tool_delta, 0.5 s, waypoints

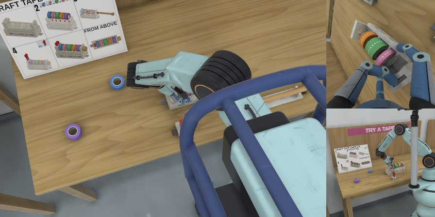R 93 1093 486, 64 74 21, -70 68 -23, 68, tips 0 25 97, 45 22 148, -45 23 149. Base. Camera 1189, 1 94 34, 100 -1 0

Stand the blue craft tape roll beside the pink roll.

R500438432500500500504t500503506i500503499m500504498 B500500500
